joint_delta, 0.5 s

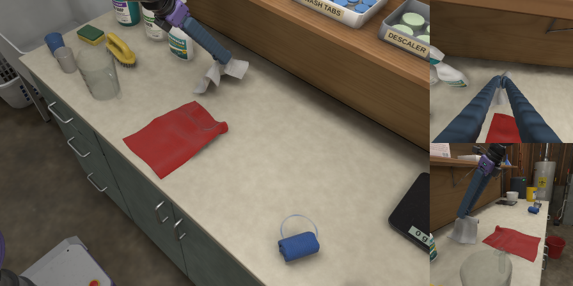R joints 9 42 107 -28 -6 22, 943 -122 147, 59 -4 -80, -4 -100 2, 3. Torso joints 312. Camera 277 -747 882, 43 42 -80, 69 -72 -1

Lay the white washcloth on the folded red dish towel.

R488407593538507477502
